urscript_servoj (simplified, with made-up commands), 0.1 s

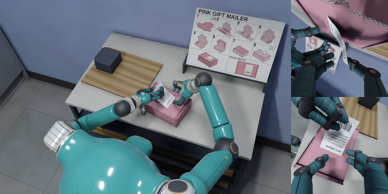R joints 69 25 -36 78 77 -84 27, 530 36 970, 3 56 -83, 90 35 27, 44, tips 0 -36 147, 12 25 147, -12 25 147. L joints 28 31 -29 135 -2 -75 -25, 495 118 1002, 91 -20 -35, 6 93 -37, 26, tips 0 22 145, 12 -21 147, -12 -21 146. Torso joints 485. Base. Camera -239 -370 2129, 47 37 -80, 52 -85 -8
right: servoj([1.2008, 0.4410, -0.6288, 1.3639, 1.3442, -1.4610, 0.4627])
right: rq_move(167)
right: set_thumb([0.000, -0.036, 0.147])
right: set_index([0.012, 0.025, 0.147])
right: set_middle([-0.012, 0.025, 0.147])
left: servoj([0.4890, 0.5450, -0.5075, 2.3503, -0.0281, -1.3121, -0.4447])
left: rq_move(203)
left: set_thumb([0.000, 0.022, 0.145])
left: set_index([0.012, -0.021, 0.147])
left: set_middle([-0.012, -0.021, 0.146])
set_torso([0.485])
set_base([0.000, 0.000, 0.0000])

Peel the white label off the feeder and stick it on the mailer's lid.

right: servoj([1.2232, 0.3611, -0.5953, 1.2338, 1.3704, -1.4016, 0.4527])
right: rq_move(183)
right: set_thumb([0.000, -0.027, 0.146])
right: set_index([0.012, 0.026, 0.146])
left: servoj([0.4870, 0.5445, -0.5092, 2.3473, -0.0285, -1.3100, -0.4441])
left: rq_move(202)
left: set_index([0.012, -0.020, 0.147])
set_base([0.000, 0.000, 0.0004])
